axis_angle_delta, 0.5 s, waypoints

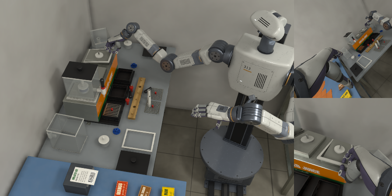R 153 -891 190, 40 -1 -92, 25 -96 12, 1, tips 17 33 107, 19 54 108, 6 45 63, -10 43 56, -22 42 51. L 573 -88 458, 0 -36 -93, 0 93 -36, 96, tips 15 12 123, 21 -106 124, 4 -106 125, -13 -107 122, -28 -104 102. Base. Camera 1470 130 1527, -59 -34 -73, -50 87 1

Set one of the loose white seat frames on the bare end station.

right position: 0.0 0.4 -0.6; rotation: 0.25 -0.95 -0.19 1.5; gripper: 0.0; thumb: 0.1 0.6 -0.4; index: 0.1 -0.6 -0.4; middle: 0.0 0.0 0.0; ring: 0.0 0.0 0.0; little: 0.0 0.0 0.0
left position: 0.0 0.0 0.0
base: 0.0 0.0 0.0
